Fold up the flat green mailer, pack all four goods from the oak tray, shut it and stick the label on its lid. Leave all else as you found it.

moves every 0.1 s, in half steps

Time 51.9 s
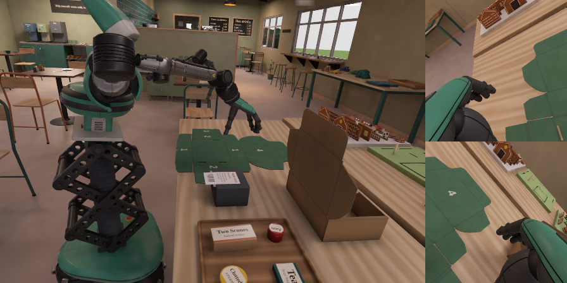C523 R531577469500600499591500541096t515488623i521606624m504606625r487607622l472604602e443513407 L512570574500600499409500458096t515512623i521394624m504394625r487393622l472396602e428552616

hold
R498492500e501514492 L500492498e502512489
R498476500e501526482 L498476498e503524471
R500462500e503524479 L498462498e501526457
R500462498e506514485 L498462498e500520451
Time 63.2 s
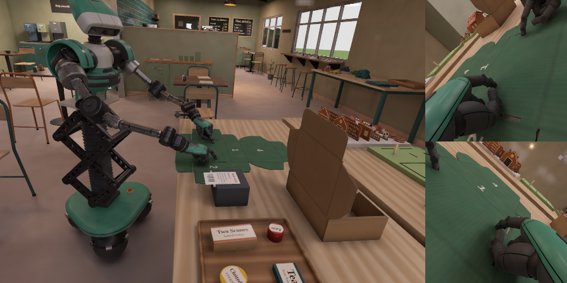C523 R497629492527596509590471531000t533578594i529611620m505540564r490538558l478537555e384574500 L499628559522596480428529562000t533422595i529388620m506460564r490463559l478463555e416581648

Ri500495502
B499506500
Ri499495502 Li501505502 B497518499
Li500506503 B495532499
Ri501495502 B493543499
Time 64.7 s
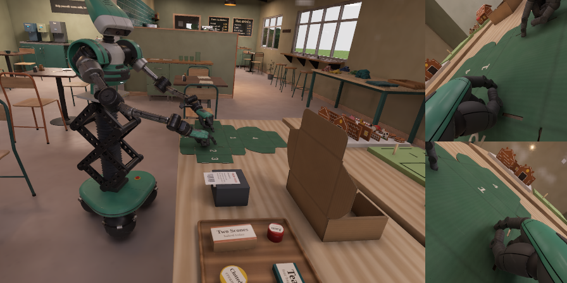C523 R497629534528596509591471530000t533578594i532610621m505540564r490538558l478537555e384574542 L499628600522595480428530563000t533422595i527392622m506460564r490463559l478463555e418581690

hold
Li500506502
L501512504505500503500i501506502
Ri497495502
Li500506502
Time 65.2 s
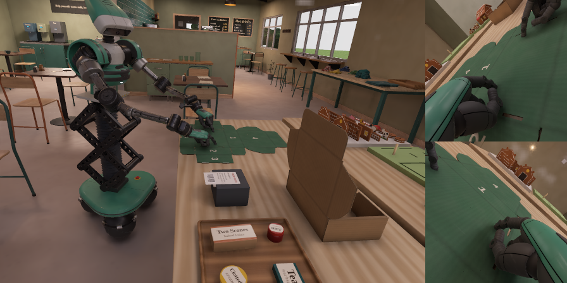C523 R497629534528596509591471530000t533578594i531610621m505540564r490538558l478537555e384574542 L499628601522595480428530563000t533422595i528392622m506460564r490463559l478463555e418581690

Li501505502
Ri497495501
R502502500500500500500 L502502500500500500500
R502508498i497494501 L502508498
R500516498 L502518500i500504501
R491514508 L496518511503502504500
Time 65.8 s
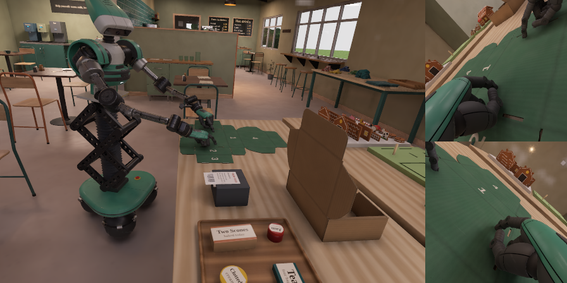C523 R497629534529595510590469531000t533578594i529609621m505540564r490538558l478537555e384575543 L500628600523595478429532563000t533422595i528392622m506460564r490463559l478463555e417581690

R483514519499498504500i497496502 L490516526505506503500
R474512529499496504500i499495502 L488514536505510503500i500505501
R467510536499494504500 L483512545505512503500i500507502
R464508542i501493503 L482510550505512505500
R463508547497494507500i501492503 L481508554505512505500i499508503
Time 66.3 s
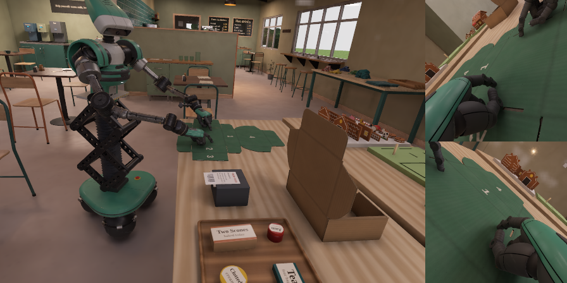C523 R491630541529595510589469533000t533578594i526612620m505540564r490538558l478537555e375579539 L496629609521595477434531569000t533422595i530387620m506460564r490463559l478463555e417581700

R459508549497494507500i502492503 L481508556505512505500
R458510552499492506500i502491504 L479510556505514503500
R458510552499492506500 L479508558505514503500
R456510552499492506500i503491504 L480508560507514505500i499509504
R456510554497492507500i503491503 L480508560507516505500i499510504
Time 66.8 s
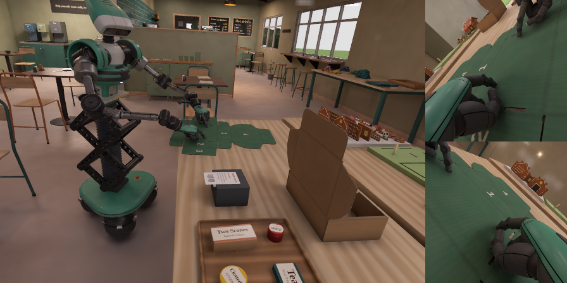C523 R481629554527596511588471537000t533578594i527612621m505540564r490538558l478537555e365582535 L491628623518596477442529576000t533422595i529387620m506460564r490463559l478463555e415578715

R456510554497492507500i504492503 L477510558505516505500
R456512554499492506500 L477510558505516505500i498512504
R456512554499492506500i503492502 L479510556505514505500i499512504
R458510552497492507500i502493502 L481512554507514505500i499512504
R459510549i502492502 L480512552507514503500i499512504
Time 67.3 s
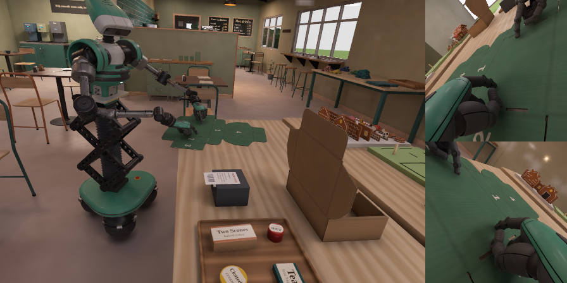C523 R471629567525596512586472542000t533578594i530610621m505540564r490538558l478537555e357583533 L486628637514596476452528583000t533422595i529389621m506460564r490463559l478463555e411574727

R461510547497494507500i501491503 L480512550507514503500
R465510544497494507500 L481512546505514505500i499512504
R468510540497494507500i500491503 L483512541505512505500i499513504
R471512535497494507500i500491502 L486512539507510505500i500513504
R480512524 L490512526
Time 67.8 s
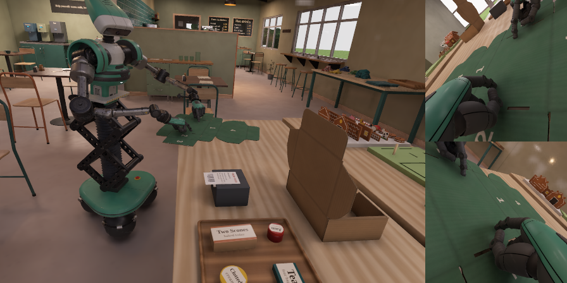C523 R463629577524596512585473545000t533578594i529610621m505540564r490538558l478537555e353584533 L482627647511596476461527588000t533422595i529389621m506460564r490463559l478463555e408572734

Ri500492502
R494512503i500492503 L497514507
Ri500491503 Li499514504
R494510503
R480484513i500491503 L503512504511512502500
R462454527496500503500 L511510502515524504500i498515504
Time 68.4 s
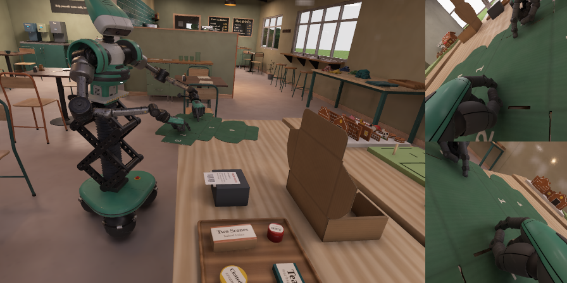C523 R461628579522597512585475546000t533578594i529606622m505540564r490538558l478537555e351584532 L482627648510597476464526590000t533422595i530389621m506460564r490463559l478463555e408572734

R445454548496502499500 L514508502519532505500
R432482570495504497500i500505498 L516508501521534505500i498514504
R427502583495504497500i500508498 L516510501521534503500e543484454
R429504585495504495500 L516510501521532503500
R429504585495506495500i500504499 L516512501523532502500i499513504
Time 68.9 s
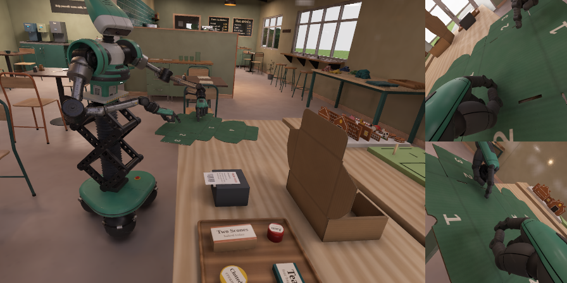C523 R444622597526596507586473544000t533578594i529609622m505540564r490538558l478537555e340589536 L486625648504599485490515598000t533422595i528391621m506460564r490463559l478463555e417569724

R427506585495506495500 L516512501523534502500
R429506585495506495500 L514512502523534502500
R430506582495506493500 L514512502523532502500
R434512580495508493500e440526567 L511514502518522501500i500514504
R439522575496510490500e439520571 Li501515505
